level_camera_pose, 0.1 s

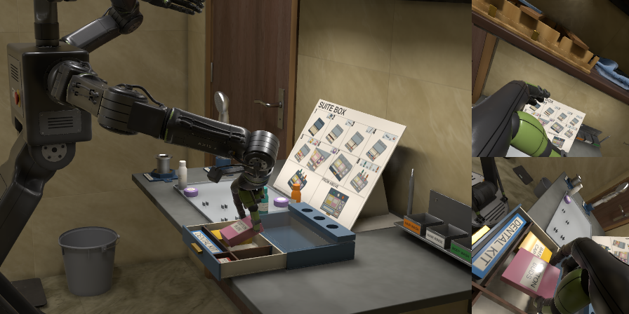R 39 516 1404, 19 98 10, -39 -2 92, 34, tips 15 13 124, 15 80 125, 6 45 62, -10 42 56, -22 42 51. L -138 49 1838, 65 39 -65, -71 2 -70, 96, tips 15 12 123, 21 -106 124, 4 -106 125, -13 -107 122, -28 -104 102. Camera 598, 0 25 97, 100 -2 0
R510629601519598510461498592034t500500500i500500500m500500500r500500500l500500500 L465512710565539435429502430096t500500500i500500500m500500500r500500500l500500500

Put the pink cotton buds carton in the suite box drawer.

R510629601518598509461499592019t501516498i501485498m500499501 L466512710565539435429502430096
